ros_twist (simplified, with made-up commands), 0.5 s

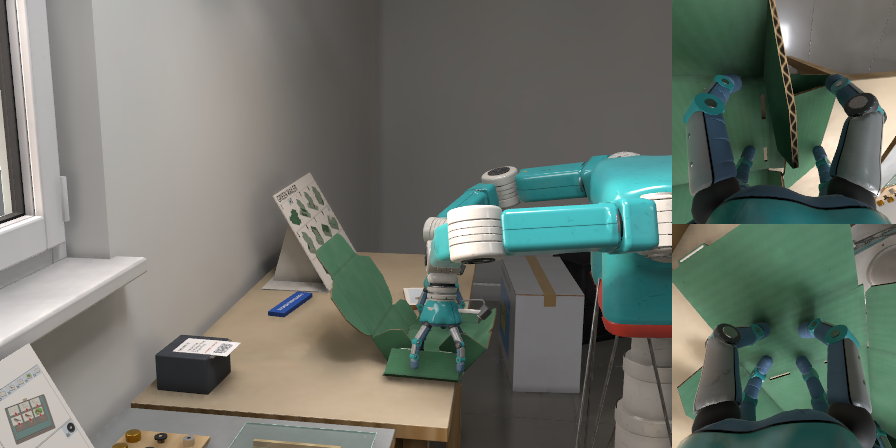R 463 -152 765, 0 0 -100, -31 95 0, 46, tips 0 -29 123, 29 0 123, 0 30 123, -28 0 123. L 436 142 775, 0 22 -97, -71 68 16, 112, tips 0 63 123, 63 0 123, 0 -63 123, -63 0 123. Base. Camera 280 1746 1410, 22 -95 -21, -98 -22 -1

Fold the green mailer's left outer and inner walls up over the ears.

right_twist: {linear: {x: -0.001, y: 0.001, z: -0.004}, angular: {x: 0.00, y: 0.00, z: 0.00}}
right_gripper: {position: 0.046}
right_thumb: {thumb_x: 0.000, thumb_y: 0.000, thumb_z: 0.002}
right_index: {index_x: 0.000, index_y: 0.000, index_z: 0.000}
right_middle: {middle_x: 0.000, middle_y: 0.000, middle_z: 0.000}
right_ring: {ring_x: -0.004, ring_y: 0.000, ring_z: 0.001}
left_twist: {linear: {x: 0.001, y: 0.006, z: 0.020}, angular: {x: 0.00, y: 0.00, z: 0.00}}
left_gripper: {position: 0.107}
left_thumb: {thumb_x: 0.000, thumb_y: 0.001, thumb_z: 0.002}
left_index: {index_x: -0.002, index_y: 0.000, index_z: 0.000}
left_middle: {middle_x: 0.000, middle_y: 0.000, middle_z: 0.000}
left_ring: {ring_x: 0.000, ring_y: 0.000, ring_z: 0.000}
cmd_vel: {linear: {x: 0.000, y: 0.000}, angular: {z: 0.000}}
